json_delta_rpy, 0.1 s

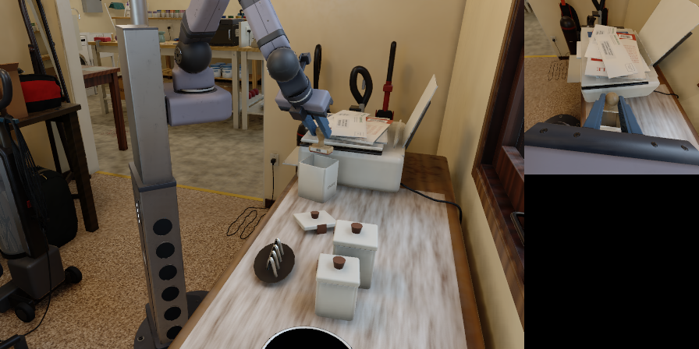R 312 -313 925, 62 34 -71, 49 -87 1, 30. Camera -254 -1158 1232, 39 83 -40, 91 -42 0

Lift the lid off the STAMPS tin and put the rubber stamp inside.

{"arm": {"position": {"x": 1.3, "y": 0.8, "z": -11.4}, "rotation": {"roll": -0.3, "pitch": 0.6, "yaw": 0.0}, "grip": 0.20}}
